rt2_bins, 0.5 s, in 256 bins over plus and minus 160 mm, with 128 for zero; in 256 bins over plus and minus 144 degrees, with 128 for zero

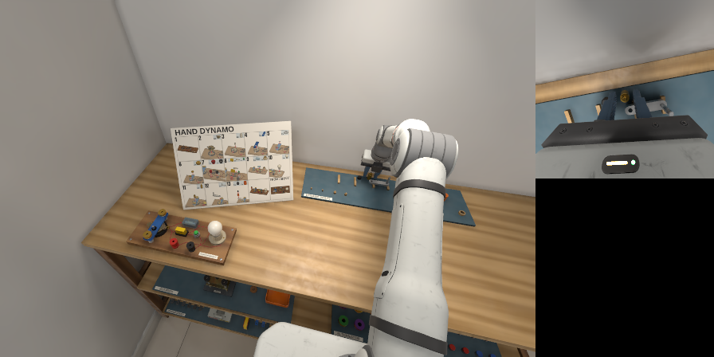R 800 -80 35, 21 -2 -98, -10 -100 0, 30. Base. Camera 3 169 730, 69 16 -71, 23 -97 0

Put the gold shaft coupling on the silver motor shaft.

0 127 128 128 128 128 128 255 128 128 128
